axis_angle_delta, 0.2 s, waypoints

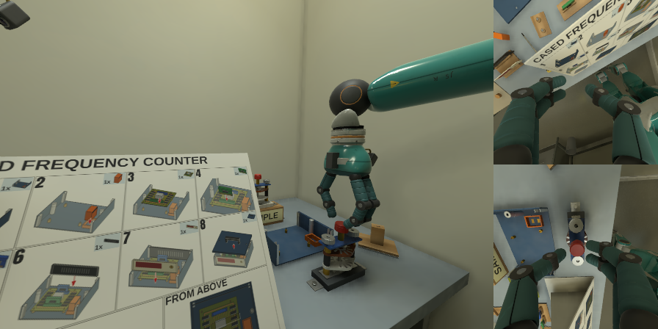R 455 -316 135, 1 0 -100, -100 -9 -1, 29, tips 0 -23 145, 12 23 146, -12 23 146. L 421 213 318, 0 1 -100, -51 -86 -1, 29, tips 0 23 145, 12 -22 147, -12 -23 146. Base. Camera 196 -27 278, 95 -29 -11, -29 -96 0

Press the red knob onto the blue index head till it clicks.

right position: 0.0 0.0 3.0; rotation: 0.33 0.94 0.02 0.1; gripper: 3.2; thumb: 0.0 -0.2 0.1; index: 0.0 0.0 0.0; middle: 0.0 0.1 0.0
left position: 0.0 0.0 0.0; gripper: 2.9; index: 0.0 0.0 0.0; middle: 0.0 0.0 0.0
base: 0.0 0.0 0.0
